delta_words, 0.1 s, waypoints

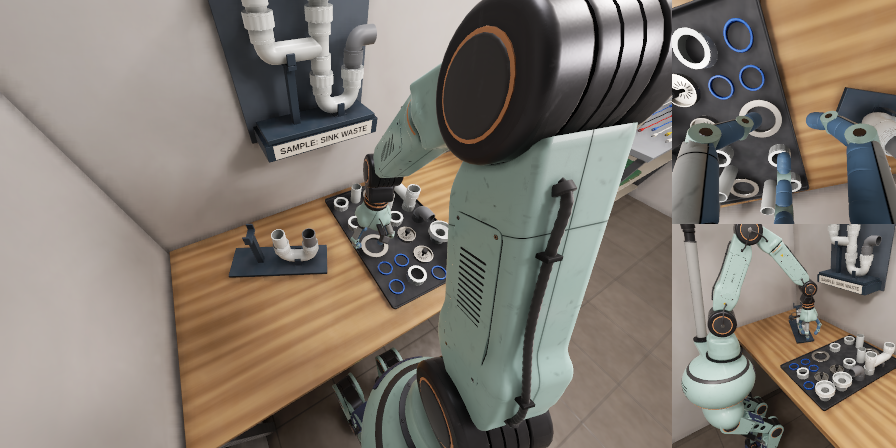R 96 572 414, -2 100 1, -95 -2 32, 58, tips 0 -37 147, 32 19 147, -32 19 146. Base. Camera 708, 0 78 63, 100 0 0

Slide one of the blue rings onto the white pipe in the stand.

R right 26 down 14 away 1 ccw 5 tipright 1 close 1t500500500i500500500m500500500 B499500500
